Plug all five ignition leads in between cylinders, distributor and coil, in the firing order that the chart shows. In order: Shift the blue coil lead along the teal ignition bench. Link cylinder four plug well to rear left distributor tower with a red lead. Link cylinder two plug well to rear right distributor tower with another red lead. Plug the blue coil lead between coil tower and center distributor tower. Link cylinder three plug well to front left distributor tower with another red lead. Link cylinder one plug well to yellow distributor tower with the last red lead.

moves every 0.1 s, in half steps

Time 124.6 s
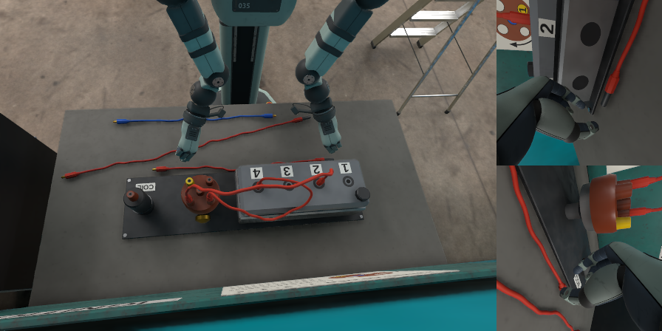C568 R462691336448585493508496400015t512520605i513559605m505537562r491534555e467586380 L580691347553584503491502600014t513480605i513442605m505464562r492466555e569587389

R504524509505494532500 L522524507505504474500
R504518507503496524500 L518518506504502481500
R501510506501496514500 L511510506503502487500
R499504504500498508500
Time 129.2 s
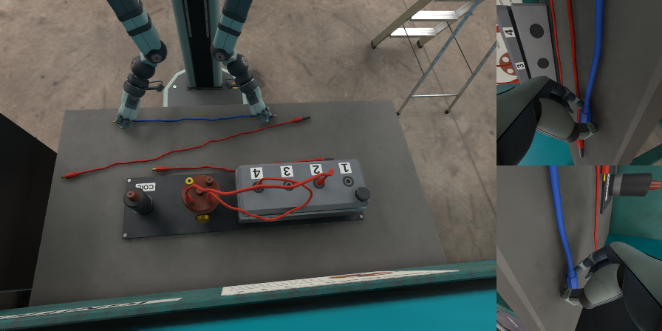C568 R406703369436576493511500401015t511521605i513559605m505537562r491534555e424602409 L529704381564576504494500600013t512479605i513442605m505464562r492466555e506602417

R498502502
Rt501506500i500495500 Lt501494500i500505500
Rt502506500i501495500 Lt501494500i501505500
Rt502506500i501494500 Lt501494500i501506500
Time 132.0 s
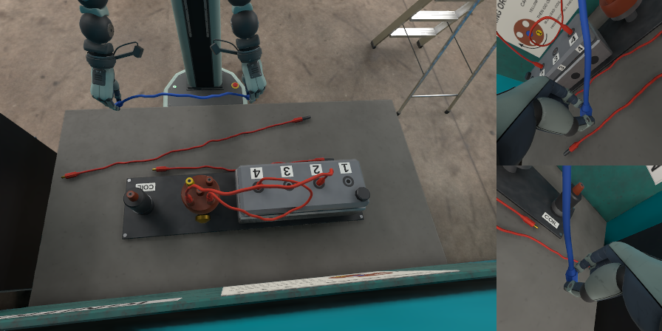C568 R417667362503600507482508402003t512530605i516552606m505538553r491536547e388572425 L509666373497600504461495592002t512470605i516448606m506462552r492464547e532572436

R505476468501514465500 L455470473493484534500t502483494i502518493
R505476468503516465500 L457470472493482534500t503480492i499521491
R505476468503516465500 L457470471493482534500t506481493i499520492
R507476468502516463500t505517494 L457470471493484534500t506483493i501518493
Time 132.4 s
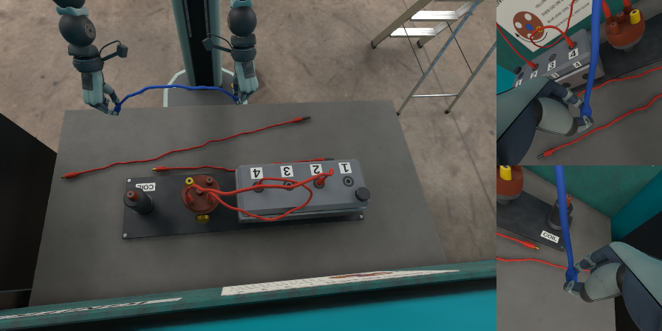C568 R419662355529596507474515405003t513530605i516552606m505538553r491536547e379576426 L499660366473596497451489587002t511470605i515448606m506462552r492464547e535573436

R507478468500514463500 L455472473494484536500t506481492i502519492
R507478468501514465500 L457472472494484536500t506477490i503523490
R506478470501516465500i500482493 L457470471493484534500t503482493i503517493
R508476470503516465500 L457470472495484534500t503481493i503519493
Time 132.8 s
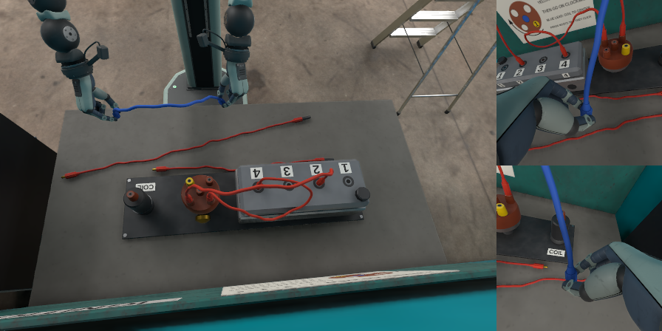C568 R421657348553585503468523408003t515529605i514552606m505538553r491536547e373581426 L489653359451586489446479581002t514470605i513448606m506462552r492464547e537575435

R506478470501514467500 L458472474495484534500t502477491i504522491
R506480472501512469500t501517494i503483494 L462474476494484530500t502479491i504521491
R506484480501510475500 L469482482495488524500t501481493i502520492
R504488489501508484500 L479488490495492515500t501483494i503518493
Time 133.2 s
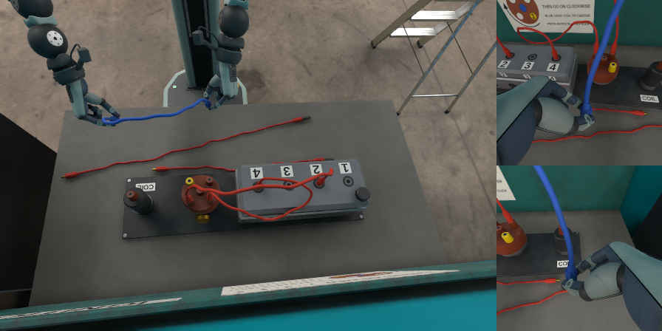C568 R423653342569573499466531411003t516530605i514552606m505538552r491536547e369586425 L481649354436575481443471577002t513470605i513448606m506462552r492464547e538578433

R503494497t499517494i502482493 L491492496498496509500
hold
hold
hold
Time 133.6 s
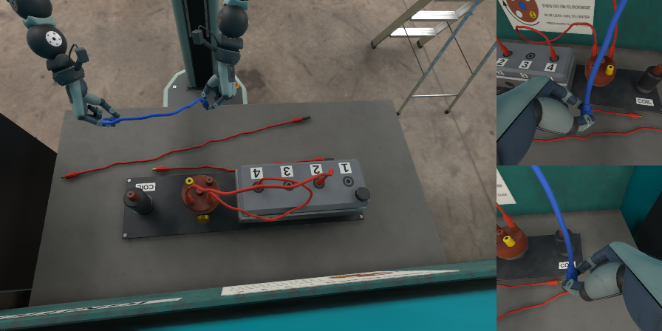C568 R423653341570571499466532412003t515530605i513552606m505538552r491536547e368586425 L481648354435573480443470576002t513470605i513448606m506462552r492464547e538578433

hold
R500498502
Rt499517493
B503500500
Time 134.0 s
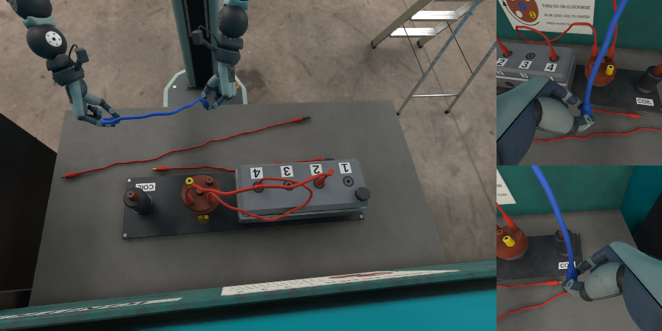C568 R423653341570571499466532412003t515530605i513552606m505538552r491536547e368586425 L481648354435573480443470576002t513470605i513448606m506462552r492464547e538578433

B511500500
B523499501
B534498501
Rt499516494 B542498502
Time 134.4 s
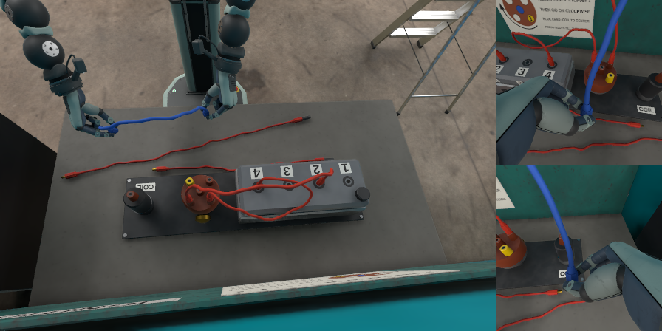C568 R424653331570572499466532411003t514530605i513552606m505538552r491536547e369587416 L481648344435573480443470576002t513470605i513448606m506462552r492464547e538579424

B545498501
B543498501
B537498501
B529499501
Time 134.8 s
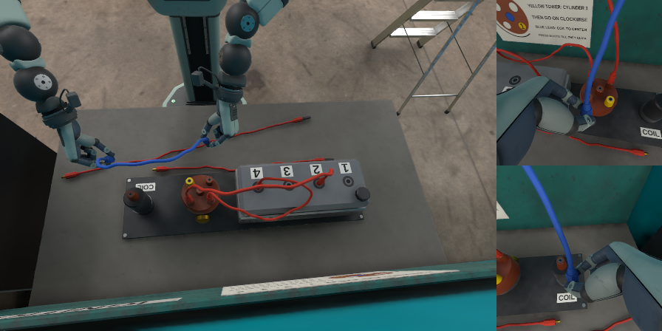C568 R425653313570571499466532411003t512530604i513552606m505538552r491536547e370586399 L483648326435573480442469576002t513470605i513448606m506462552r492464547e539578407

Lt500482493 B517499501
hold
hold
hold
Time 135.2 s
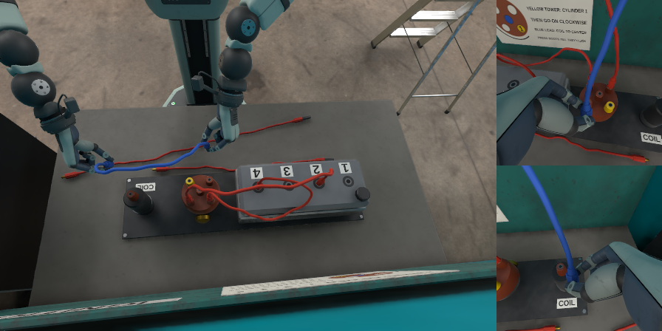C568 R425653311570571499467532411003t511530604i513552606m505538552r491536547e370586394 L483648324435573480442470576002t512470605i513448606m506462552r492464547e540578403

hold
hold
hold
hold
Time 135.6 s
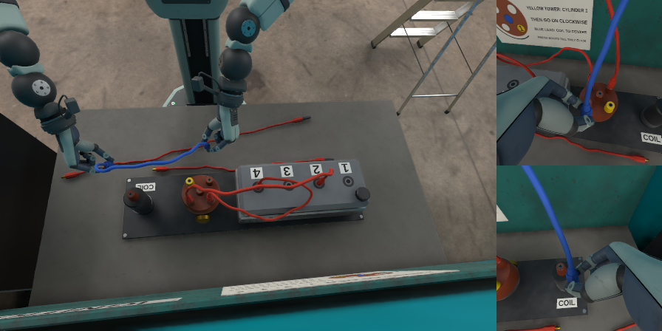C568 R426653311570571499467532411003t511530604i513552606m505538552r491536547e370586394 L483648323435573480442469576002t512470605i513448606m506462552r492464547e540578403

hold
hold
hold
hold
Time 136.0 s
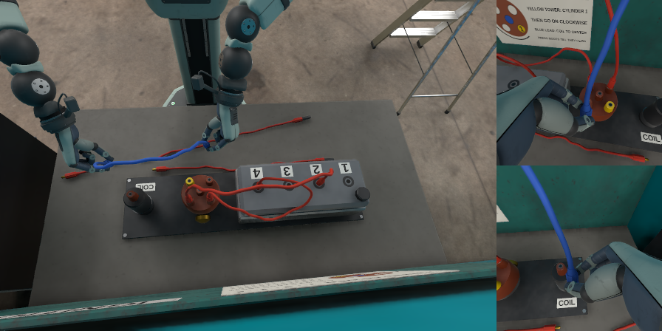C568 R425653311570571499467532411003t511530604i513552606m505538552r491536547e370586394 L483648324435573480442470576002t512470605i513448606m506462552r492464547e540578403

R505500495494500499500 L500502498496500499500
R512502489487502499500 L495504497487502499500
R520508477477502499500 L492510492477502497500
R528512467469500499500 L493514485471500496500
